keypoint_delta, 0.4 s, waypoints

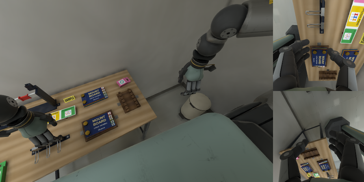R 245 427 327, 0 100 0, 20 0 -98, 60, tips 0 -39 145, 23 38 146, 0 38 146, -23 38 146. L -374 486 118, -1 100 0, -37 -1 93, 50, tips 0 34 145, 23 -34 147, 0 -33 146, -23 -33 147. Base. Head -22 55. Camera 656, 0 82 57, 100 0 0

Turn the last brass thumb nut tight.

done
